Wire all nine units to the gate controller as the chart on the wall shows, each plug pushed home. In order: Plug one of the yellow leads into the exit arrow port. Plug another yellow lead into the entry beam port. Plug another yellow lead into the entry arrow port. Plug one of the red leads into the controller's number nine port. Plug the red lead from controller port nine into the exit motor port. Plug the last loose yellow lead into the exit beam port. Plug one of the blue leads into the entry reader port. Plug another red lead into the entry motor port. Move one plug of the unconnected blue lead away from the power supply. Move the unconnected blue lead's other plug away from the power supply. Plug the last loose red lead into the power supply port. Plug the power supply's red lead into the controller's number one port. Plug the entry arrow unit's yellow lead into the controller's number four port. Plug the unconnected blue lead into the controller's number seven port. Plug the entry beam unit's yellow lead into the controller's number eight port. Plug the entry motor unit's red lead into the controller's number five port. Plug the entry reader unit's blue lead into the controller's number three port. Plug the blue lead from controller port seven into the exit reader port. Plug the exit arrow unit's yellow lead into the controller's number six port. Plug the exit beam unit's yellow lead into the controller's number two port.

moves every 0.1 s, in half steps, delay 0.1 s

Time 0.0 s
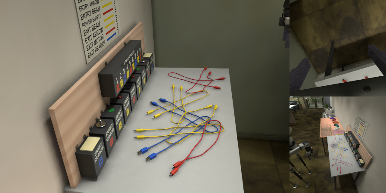C529 R662608555500600501466500406110e747566583

hold
B503501501
B510504502
B520509504
B530513506
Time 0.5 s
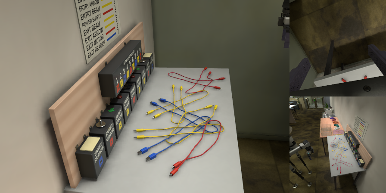C529 R658608554499600501466500406110e742566583

B539517509
B547521510
B554524512
B559526513
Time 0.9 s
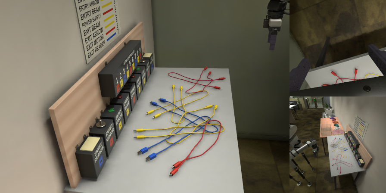C529 R636608549499600501469500405110e719566581

B562527514
B563528514
B564529514
B563528513
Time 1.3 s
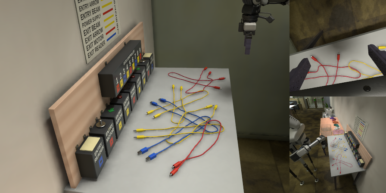C529 R604608542500600501473500404110e686566576

B559526513
B554524512
B548522511
B541518509
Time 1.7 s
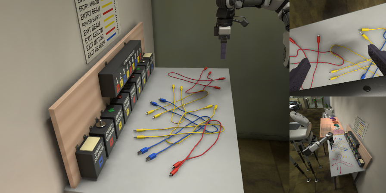C529 R576608534500600501476500403110e657566571

B533514507
B523510505
B513506503
hold
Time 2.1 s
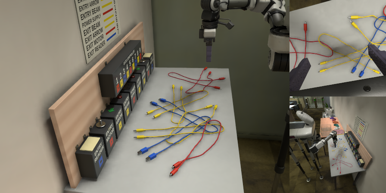C529 R564608530500600501478501403110e645566569

hold
hold
hold
hold
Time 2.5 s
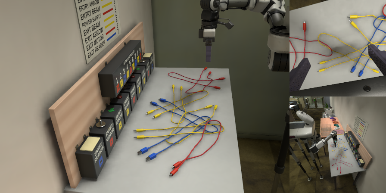C529 R564608530500600501478500403110e644566569

hold
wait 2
R499502497497502501500
R498504492494504501500
R495508485492508502500e503500499
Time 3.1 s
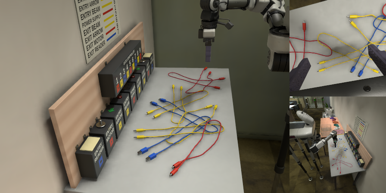C529 R564608529499600499477499403110e644566569

R492512478489512502500e504496498
R491514473483514504500e506500499
R490514467479518503500e509504501
R488516464475524503500e509506501
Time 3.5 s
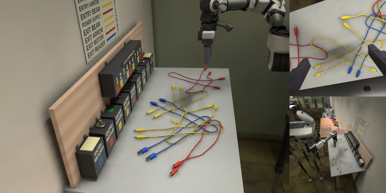C529 R562611524497599490469489406110e645566569

R485516457472528503500e512508500
R484514451467532503500e513506499
R479510448463538502500e514508500
R475508446458544499500e514508500
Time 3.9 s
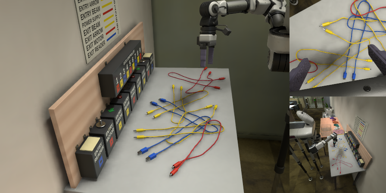C529 R559614515491595470450470419110e648567569

R473504447454548497500e514512500
R469498449451552495500e517512499
R462490452448556492500e522510500
R458486458443562489500e520514499
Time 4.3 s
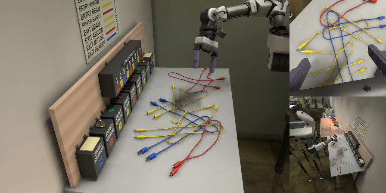C529 R553614504478581446426450455110e651569568

R451482469438566486500e523514498
R445478481434570481500e523512498
R441478500431574477500e523512498
R439480518428576475500e525514497
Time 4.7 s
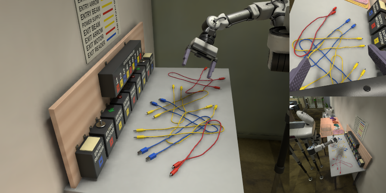C529 R542610498455556431413454519110e655571568

R440484538425580473500
R443492559421584471500
R449504579420586470500
R458520599418588469500
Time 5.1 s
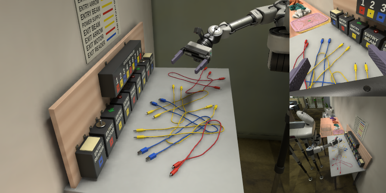C529 R531608505429534439433491573110e659573567

R471538615417590470500
R489558628417592470500
R511576634417594470500e526514493
R535590637412600470500e521506490
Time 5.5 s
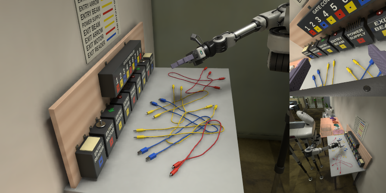C529 R525617532405527482501559581110e666578565

R554592630406604473500e518500490
R558582609403600478500e509492494
R549560582403590485500e498482496
R537538557406584494500e489472498
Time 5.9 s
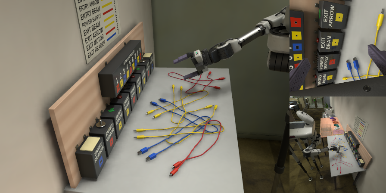C529 R536634557415546523549587506110e668577564

R528524542412582500500e481472500
R521518526418580502500e476476504
R516514515425576502500e471482508
R509510504434574503500e466486512
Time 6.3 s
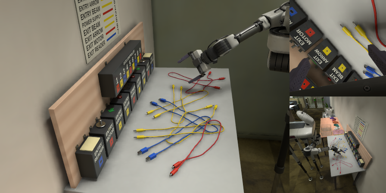C529 R541640565431565533529566430110e664572564

R506508494443570504500e462494514
R503506488451568502500e459496516
R501504484457564501500e454496516
R501504479461562498500e456496517
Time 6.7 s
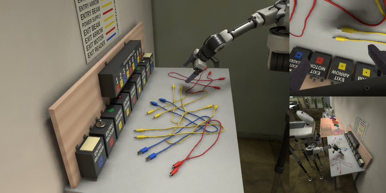C529 R542641563447578534485532406110e656571568

R504500476465560499500e455500514
R505498474471556498500e458502513
R507498474473554497500e459502512
R507498474476550496500
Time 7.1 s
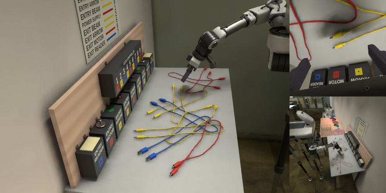C529 R543641558462586533447509416110e647572570

R510498473481546497500
R510496473483542496500
R512494474486540496500
R511494476489536495500e471502505
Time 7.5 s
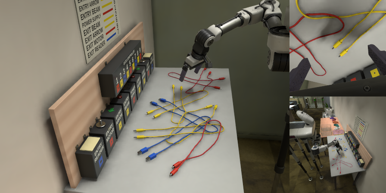C529 R545640553475592531422500437110e640571571

R510494478492532495500e472506506
R509494482492528495500e476504504
R508494484493524496500e482500502
R507494485495518497500e486498500
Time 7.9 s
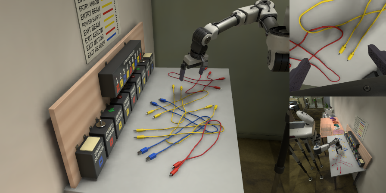C529 R547639548485595529410499456110e636572572

R506496487497514498500e487502501
R504496493499512497500
R503498495498508499500
hold
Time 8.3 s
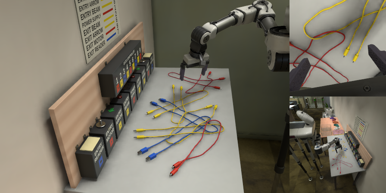C529 R549638546490595528406500466110e633572572

hold
hold
R487504513501500498460
R473508528501502498460
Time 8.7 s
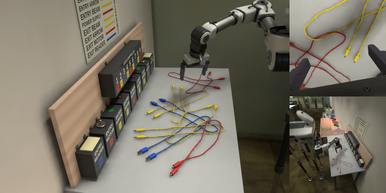C529 R548638546490596528406500466110e633572573

R454514546506510502460
R441520562514520504460
R434524569523534505460
R438532570530546505460e404498490
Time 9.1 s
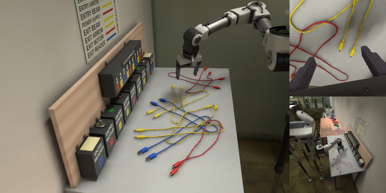C529 R538642557492593535403501476072e622574573

R448544562531546503460e402502487
R459552549528540501471
R476550530519524500500
R490540512509510501500
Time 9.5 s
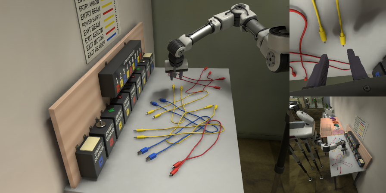C529 R528651568504585552400501507028e604577571

R498522503
hold
hold
hold
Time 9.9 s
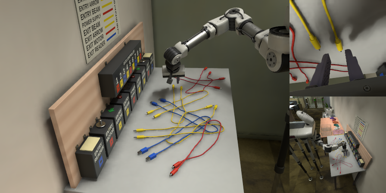C529 R527655569505584554400500509028e603579571

R496516502497500501500
R493530507494498501500
R493536510
R496528509499500502500
